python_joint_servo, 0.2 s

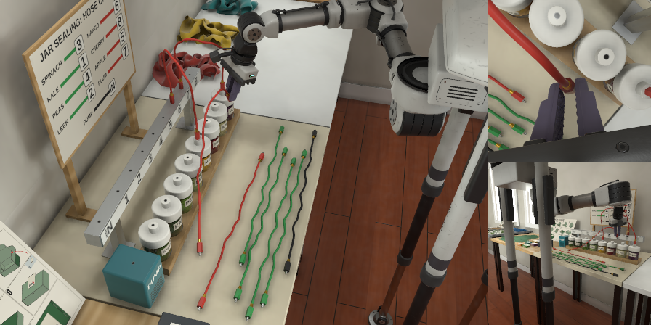R joints 78 99 -91 106 96 -72 -23, 738 -184 998, 25 8 -97, 76 -63 14, 13. Torso joints 689. Base. Camera 381 1006 1896, 19 -70 -69, -97 -26 0
arm.servo_j([1.360, 1.736, -1.581, 1.855, 1.678, -1.258, -0.400])
arm.gripper.move(0.013)
torso.move(0.689)
base.move(0.000, 0.000, 0.000)

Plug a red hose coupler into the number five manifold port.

arm.servo_j([1.381, 1.676, -1.518, 1.817, 1.743, -1.173, -0.370])
arm.gripper.move(0.000)
torso.move(0.690)
